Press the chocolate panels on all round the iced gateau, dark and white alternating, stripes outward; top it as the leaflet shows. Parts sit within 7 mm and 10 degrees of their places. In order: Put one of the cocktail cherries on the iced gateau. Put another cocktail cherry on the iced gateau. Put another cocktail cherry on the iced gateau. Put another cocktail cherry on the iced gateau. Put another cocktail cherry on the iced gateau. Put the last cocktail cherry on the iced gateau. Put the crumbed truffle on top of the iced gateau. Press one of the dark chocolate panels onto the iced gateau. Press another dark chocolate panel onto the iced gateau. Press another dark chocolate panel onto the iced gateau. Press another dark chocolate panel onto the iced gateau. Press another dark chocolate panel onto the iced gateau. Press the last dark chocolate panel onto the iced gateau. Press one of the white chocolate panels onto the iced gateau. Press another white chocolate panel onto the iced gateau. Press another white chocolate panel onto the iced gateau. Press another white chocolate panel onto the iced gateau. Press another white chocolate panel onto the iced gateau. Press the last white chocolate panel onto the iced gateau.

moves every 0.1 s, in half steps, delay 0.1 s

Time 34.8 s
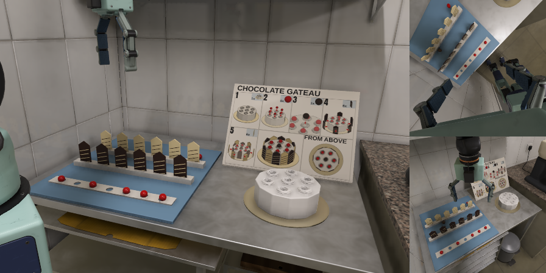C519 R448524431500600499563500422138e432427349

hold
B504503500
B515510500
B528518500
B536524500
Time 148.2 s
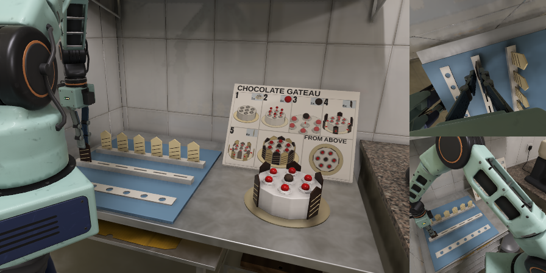C519 R403590481500600500530500595009e433463422

hold
hold
hold
R500494500
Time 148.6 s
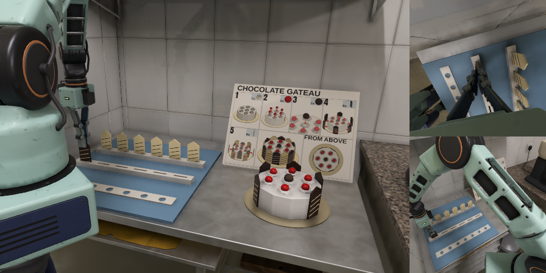C519 R403590481500600500530500595003e433463422

R502468500
R505436497
R521410488
R543402479
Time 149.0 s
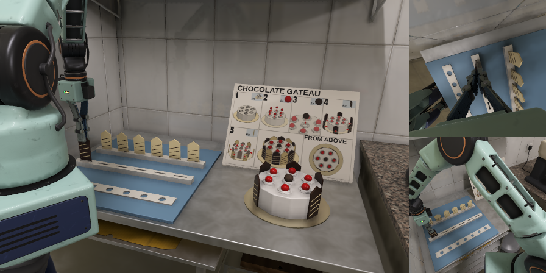C519 R403583481500600500530500595003e434459419

R573418464500502500500
R594444452e538442435
R605470447498502500500
R612486444
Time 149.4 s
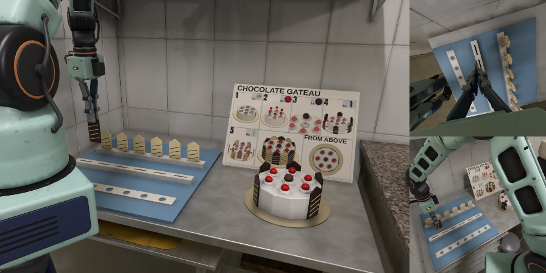C519 R417566474500600501531499595003e442445405

R612498444498502500500
R612500446498504498500
R614500444498504498500
R612500444
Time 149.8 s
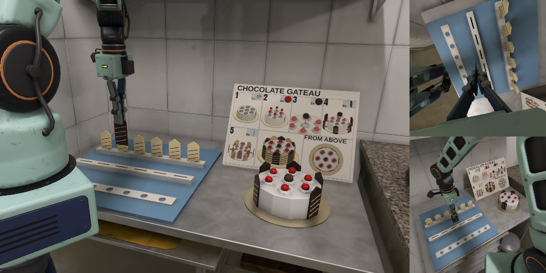C519 R442564461500600501533499594003e451438393

R614500443500502500500
R612500444500504500500
R612500444
R614500444498504498500
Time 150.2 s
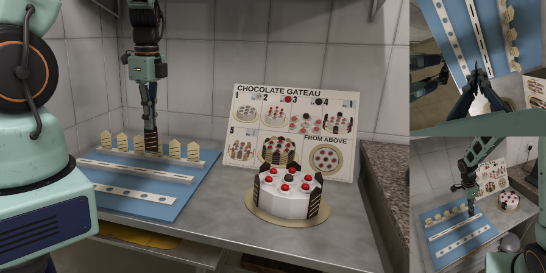C519 R466564449499600501535499594003e458435383

R614500443
R610500444500502498500
R612500444500502498500
R612500442500504498500
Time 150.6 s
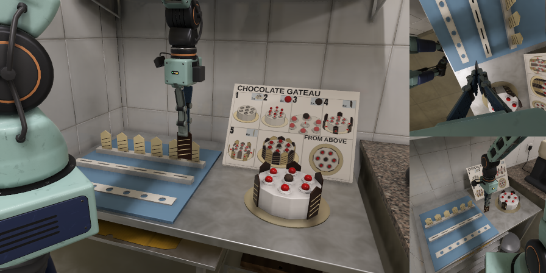C519 R491564437500600501537499593003e465435376

R612500444
R612500446498502498500
R612502444498504498500
R610502444
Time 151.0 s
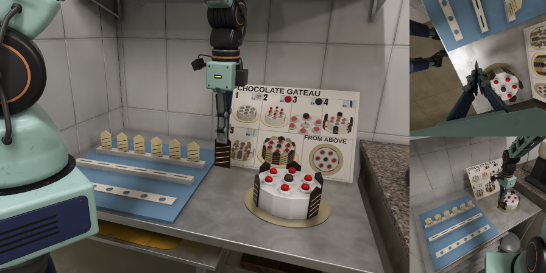C519 R515564424500600501539499592003e474437370

R610502446500502498500
R605506447500504500500
R587514457
R562516468
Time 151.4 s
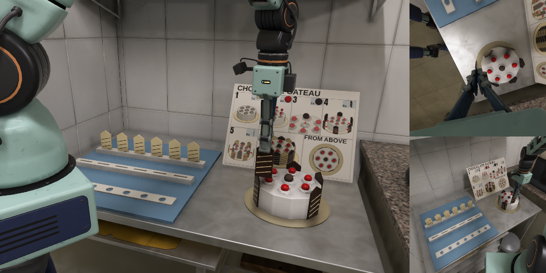C519 R539565412500600501541499591003e485442366

R532510484
hold
hold
R498500500
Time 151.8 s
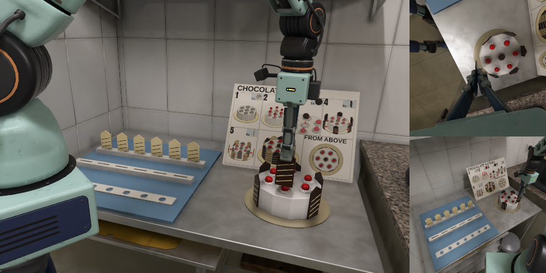C519 R548567408500600502541499591003e490445365

hold
hold
R501530504
R501562506
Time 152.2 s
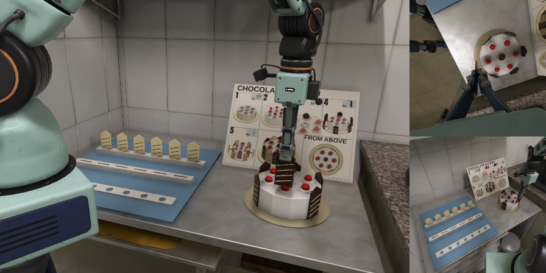C519 R548567408500600502542498591003e490445365

R503584507
R503584505
R501570504e526534524
R501556504
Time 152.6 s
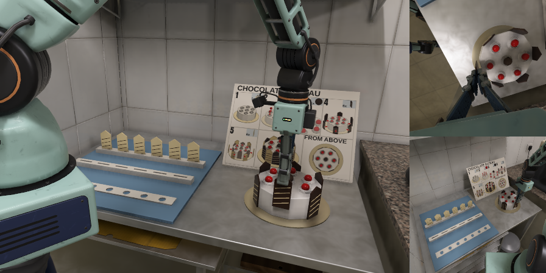C519 R548587409500600501542499591003e499455370

R503532507
R503516505
R503504507
R503502507
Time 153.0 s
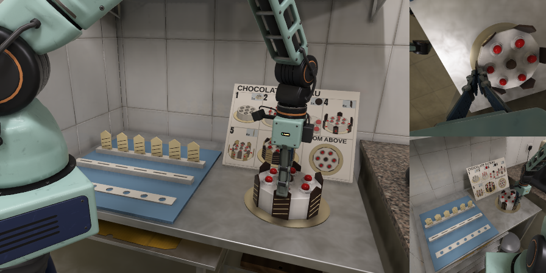C519 R548591410500600501542499591003e500458372

R503500507
R503498507
hold
R501498504
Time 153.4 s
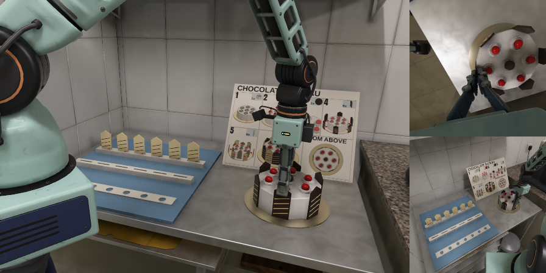C519 R549591411500600501542499591003e501459373

hold
hold
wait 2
R502498502500500500510
R502498502500500500506
